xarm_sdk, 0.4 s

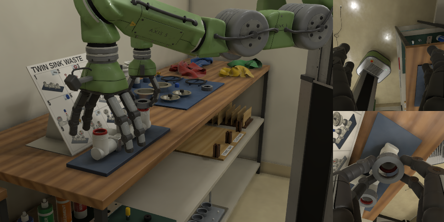R 482 -242 121, 0 0 -100, -97 22 0, 39, tips 19 -28 146, 18 27 146, -18 27 146, -18 -28 146. L 679 270 212, 0 0 -100, 62 -78 0, 126, tips 18 74 147, 18 -74 147, -18 -74 147, -18 74 147. Base. Camera 774 990 492, -28 -91 -31, -96 29 0
right.set_servo_cartesian([481.8, -242.0, 120.6, 180.0, 0.2, -102.9])
right.set_gripper_position(261)
right.move_thumb(18.7, -27.7, 145.9)
right.move_index(18.4, 27.1, 146.1)
right.move_middle(-18.4, 27.1, 145.8)
right.move_ring(-18.4, -28.1, 146.0)
left.set_servo_cartesian([679.1, 269.6, 212.2, 179.9, 0.1, 38.5])
left.set_gripper_position(850)
left.move_thumb(18.4, 74.0, 146.6)
left.move_index(18.4, -74.1, 146.5)
left.move_middle(-18.4, -74.1, 146.5)
left.move_ring(-18.4, 74.1, 146.5)
base.move(0.0, 0.0, 0.0)

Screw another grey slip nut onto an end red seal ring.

right.set_servo_cartesian([481.1, -242.3, 103.0, 180.1, 0.2, -102.9])
right.set_gripper_position(161)
right.move_thumb(18.9, -18.2, 143.6)
right.move_index(19.4, 13.1, 142.1)
right.move_middle(-17.4, 13.0, 141.8)
right.move_ring(-17.4, -13.1, 141.9)
left.set_servo_cartesian([679.1, 269.7, 212.2, 179.9, 0.1, 38.5])
base.move(0.0, 0.1, 0.0)
